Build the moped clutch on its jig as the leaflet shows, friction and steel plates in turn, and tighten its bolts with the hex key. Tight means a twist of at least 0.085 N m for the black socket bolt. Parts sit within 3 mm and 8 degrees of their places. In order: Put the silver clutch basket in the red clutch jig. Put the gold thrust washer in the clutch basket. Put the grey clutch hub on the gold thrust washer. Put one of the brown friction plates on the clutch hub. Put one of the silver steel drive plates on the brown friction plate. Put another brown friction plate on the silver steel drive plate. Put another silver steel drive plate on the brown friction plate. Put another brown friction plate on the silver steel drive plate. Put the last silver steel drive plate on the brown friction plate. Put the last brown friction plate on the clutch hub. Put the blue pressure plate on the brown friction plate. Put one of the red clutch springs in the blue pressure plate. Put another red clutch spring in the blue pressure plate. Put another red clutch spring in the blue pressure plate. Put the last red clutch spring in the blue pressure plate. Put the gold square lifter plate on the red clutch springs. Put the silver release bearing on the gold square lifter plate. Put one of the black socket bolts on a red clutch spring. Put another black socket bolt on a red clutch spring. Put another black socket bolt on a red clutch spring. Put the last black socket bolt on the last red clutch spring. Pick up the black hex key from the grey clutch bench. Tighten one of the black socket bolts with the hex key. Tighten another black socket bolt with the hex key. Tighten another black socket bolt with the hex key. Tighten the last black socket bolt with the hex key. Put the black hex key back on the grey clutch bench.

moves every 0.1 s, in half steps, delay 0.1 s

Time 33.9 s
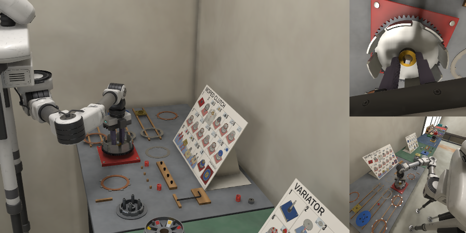C524 R447716660499600499574501567029e421659574

R500506500
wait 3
R500500500500500500511
hold
hold
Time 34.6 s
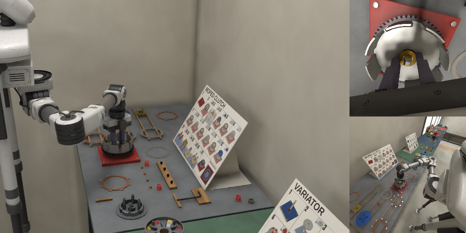C524 R447717660499600499574501567029e421659574

hold
hold
hold
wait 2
R500478500
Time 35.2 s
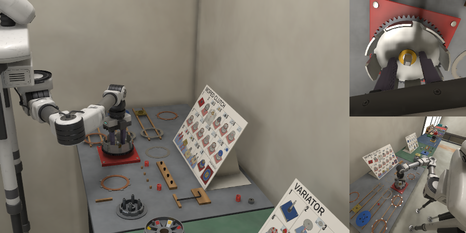C524 R447717660499600499574501567040e421659574

R501458498
R501450489
R506454474500502500536
R515466441500510500500
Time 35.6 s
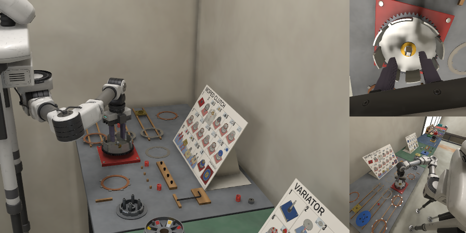C524 R447708659500600499574501567040e419656574

R521478408500518500500
R526488389500526500500
R529494379500532500500
R530500377500536500500e416516471
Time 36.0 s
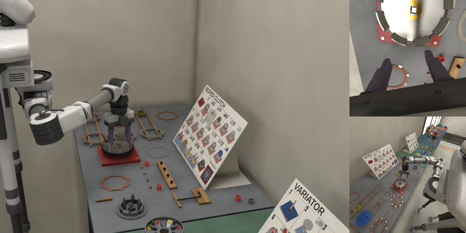C524 R453704639500600500583501555067e404655566

R530502377500536500500e428518479
R530506377500536500500
R530508377498536499500
R530510377498536499500
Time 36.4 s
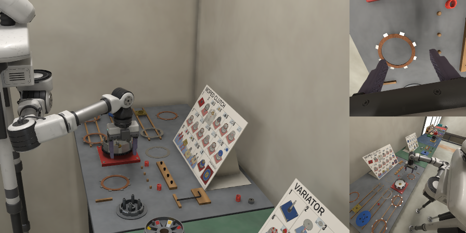C524 R460704613499600501595500531076e388659561

R530512377498536499500
R532514378498532499500
R531518380498530499500
R528522385500524500500
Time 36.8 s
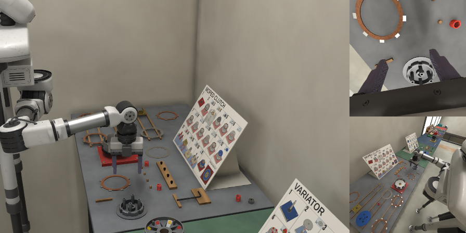C524 R466707586500600500600500506076e380660559

R526526393500518500500
R523528420498510499500
R517526450
R509516480498500499500
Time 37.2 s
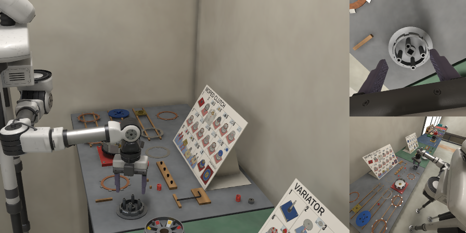C524 R472712566500600501600500494076e381662559

R503506495
hold
hold
R501516503
R500532504
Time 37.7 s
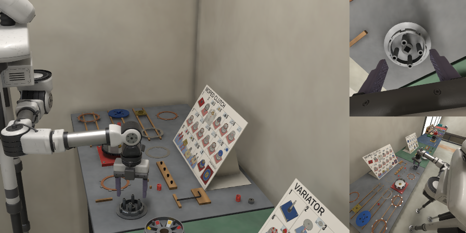C524 R472714564500600500600500494076e382663559

R499538502500502500500
R500532500
R500518500
hold
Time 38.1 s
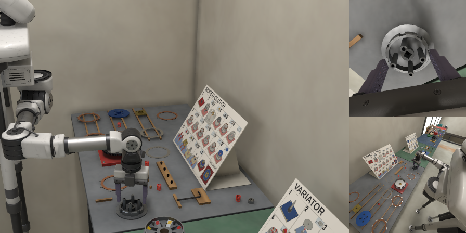C524 R472721564500600500600500494076e381666559

R499502502
R500502500500500500481
R500500500
hold
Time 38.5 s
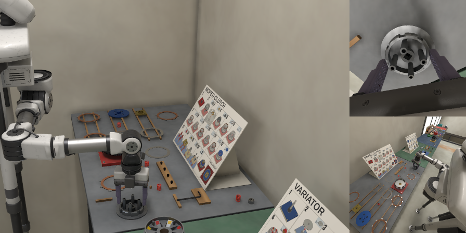C524 R472722565500600500600500494076e381667559

hold
hold
hold
hold
hold
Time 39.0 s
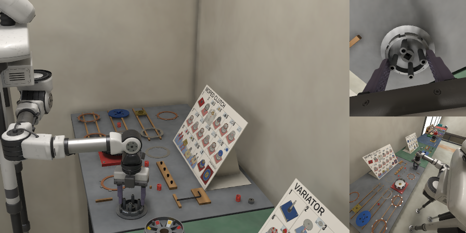C524 R472722565500600500600500494062e381666559

hold
hold
R500500500500500500494
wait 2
R498484508
R494466522500496500500
R487452551500488500500e495486497
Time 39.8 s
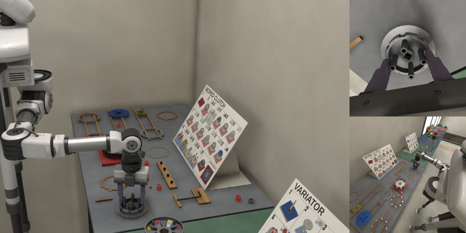C524 R472720566500600500600500494062e381666559

R481448582500478500500
R476454602500466500500
R474458611500458500500
R472462615502454501500
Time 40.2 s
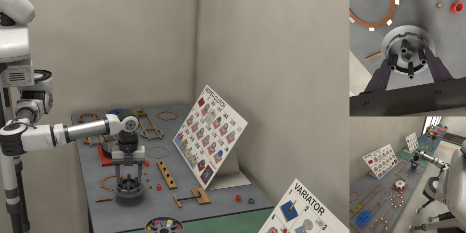C524 R467710584500600500599500514062e380662559

R471466617502452501500
R473468618500450500500
R473470618500450500500e538466509
R472472620502450501500e542448513
